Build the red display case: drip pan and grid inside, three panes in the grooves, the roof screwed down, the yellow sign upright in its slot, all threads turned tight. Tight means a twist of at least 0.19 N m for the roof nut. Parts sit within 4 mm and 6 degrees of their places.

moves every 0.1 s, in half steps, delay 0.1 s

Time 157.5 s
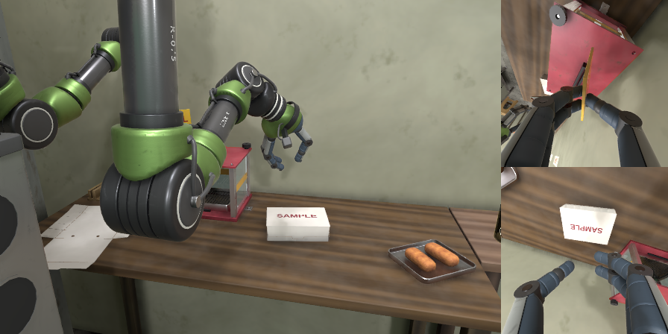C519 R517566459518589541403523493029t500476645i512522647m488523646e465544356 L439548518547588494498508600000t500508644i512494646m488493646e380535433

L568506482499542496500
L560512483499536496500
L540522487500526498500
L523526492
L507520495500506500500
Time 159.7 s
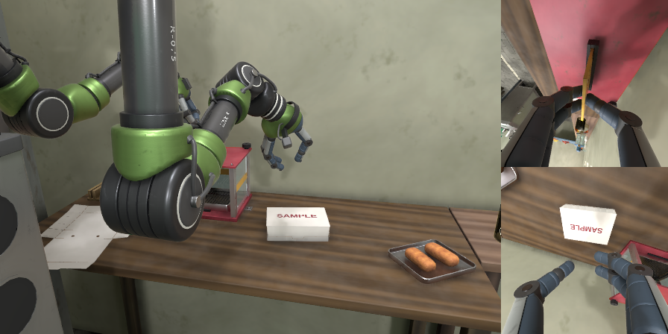C519 R517566459518589541403523493029t500476645i512522647m488523646e465544356 L455557514542587476528513595000t500508644i512494646m488493646e386531438

L502504498501500506500
L502504498
L504502497503500506500
L504504497
L502504498503500504500
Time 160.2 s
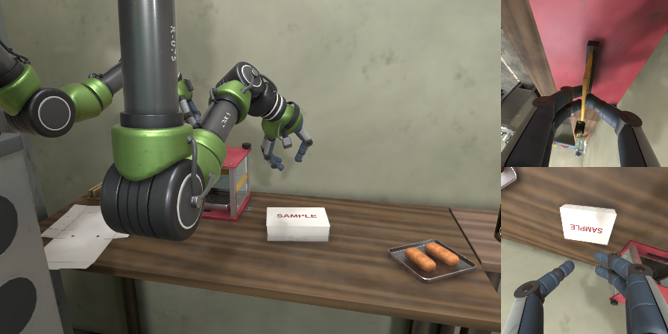C519 R517566459518589541403523493029t500476645i512522647m488523646e465544356 L455559514539589476528513595000t500508644i512494646m488493646e387531438

L500508498
L500510498500500502500t500473484i500527483
L500512498
L500512498
hold
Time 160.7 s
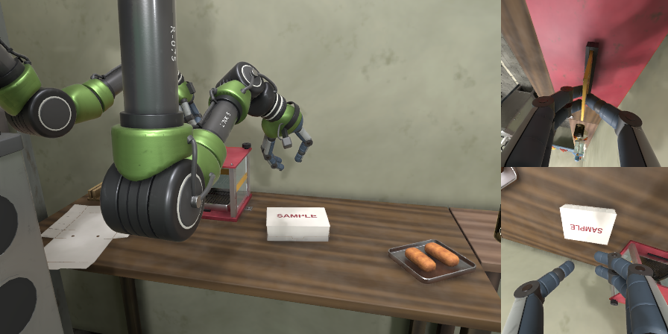C519 R517566459518589541403523493029t500476645i512522647m488523646e465544356 L456561514538590477528513595000t500508644i512494646m488493646e387531438

L497504496
hold
hold
hold
Lt500479489i500521489m500519490
L498498498t500493497i500508497m500507497
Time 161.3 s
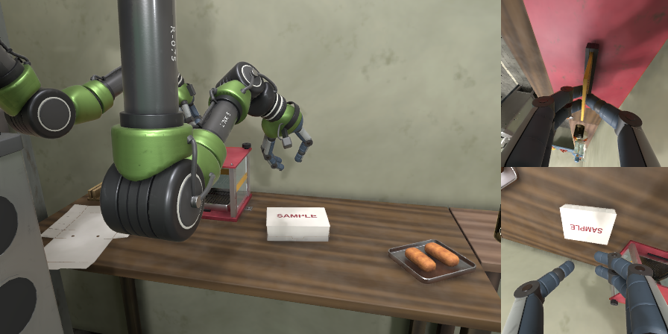C519 R517566459518589541403523493029t500476645i512522647m488523646e465544356 L456562514537590477528513595000t500508644i512494646m488493646e387531438

Lt500501500i500499500m500499500
L496496501t500502500i500498500m500498500
L492486503t500503500i500497500m500497500
L489472504t500504500i500496500m500496500
L479450508t500507500i500493499m500494500
L468430506t500505501i500494500
L457414487t500512501i500487500m500488500
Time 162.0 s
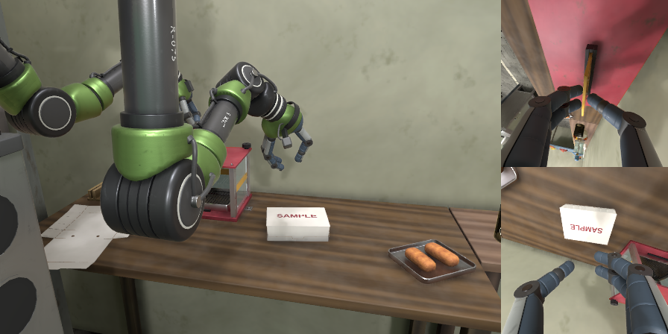C519 R517566459518589541403523493029t500476645i512522647m488523646e465544356 L453556515537590477527513595011t500515644i512488646m488487646e387530440

L449410462t500513501i500486500m500486500
L448418446i500488500
L453432441
L465450449
L475466462
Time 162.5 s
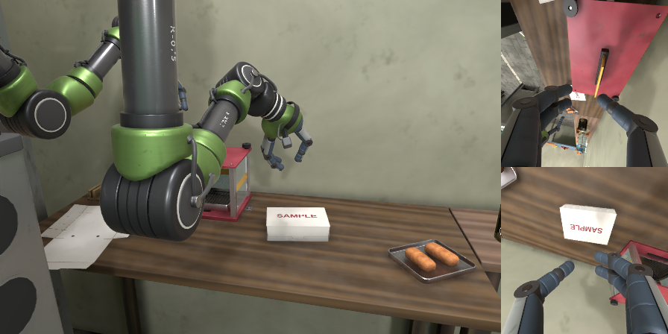C519 R517566459518589541403523493029t500476645i512522647m488523646e465544356 L444540508538590478527512595038t500528646i512473646m488473646e384532438

L486482478
hold
hold
hold
hold
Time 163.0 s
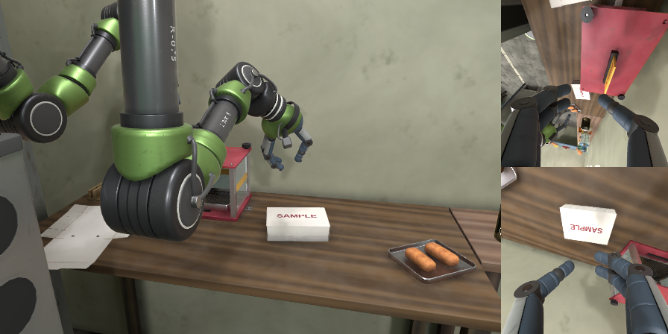C519 R517566459518589541403523493029t500476645i512522647m488523646e465544356 L441536503537590477527513595039t500529646i512472647m488472646e383533436

hold
hold
hold
hold
hold
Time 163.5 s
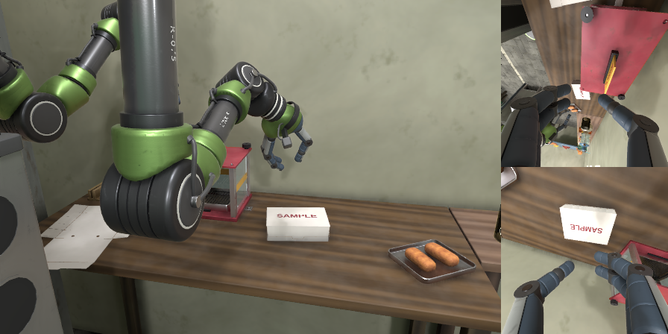C519 R517566459518589541403523493029t500476645i512522647m488523646e465544356 L441536503537590477528513595039t500529646i512472647m488472646e383533436

hold
hold
hold
hold
L498498498
done
